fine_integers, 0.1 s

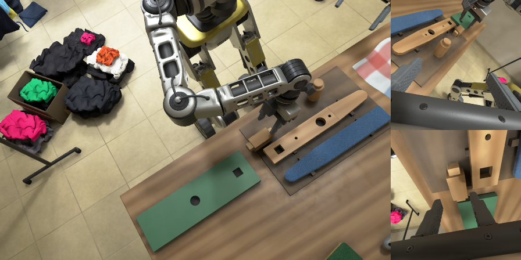R 435 -142 110, -1 -34 -94, 100 -2 0, 47. L 361 242 214, 17 -87 -46, -87 -35 35, 110. Base. Camera 705 -429 998, -40 11 -91, 57 81 -16
43454,-14232,10963,20544,20089,-3620,4678,36050,24183,21428,19029,-10094,8201,11000,0,0,0

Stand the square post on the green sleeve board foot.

43572,-14664,9363,20638,20005,-3637,4693,36050,24183,21412,19031,-10094,8200,11000,-5,-4,-1
